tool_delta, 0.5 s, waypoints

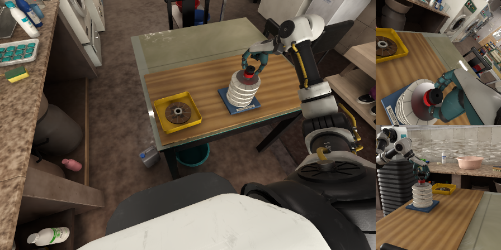R 273 457 554, 1 100 0, -70 1 71, 42, tips 15 18 124, 24 75 126, 6 75 126, -10 40 66, -22 40 59. Base. Camera 670, 0 86 51, 100 0 0

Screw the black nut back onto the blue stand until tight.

R500502500499500413501t500499500i500500500m500501500r500500500l501499501 B500500500
